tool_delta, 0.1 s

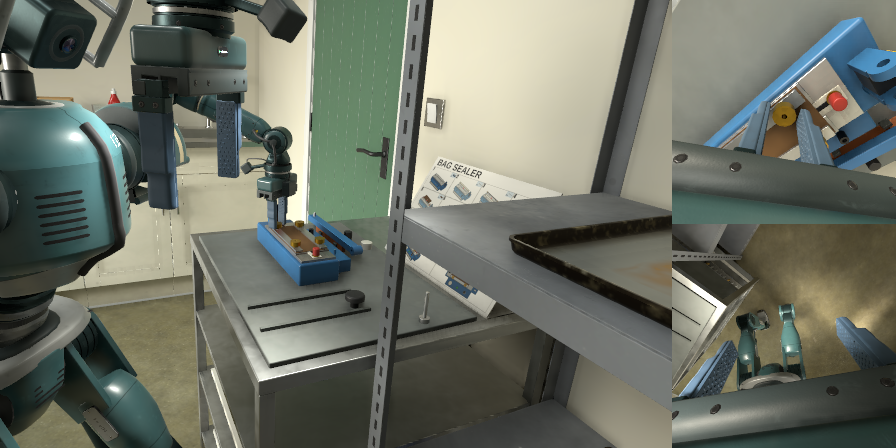R -116 98 408, 0 100 0, -21 0 -98, 110. L -130 378 1136, 1 100 1, 48 -2 88, 31. Base. Camera 481, 2 31 95, 100 -5 0

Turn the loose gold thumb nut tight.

R500500500 L500500500500500507488
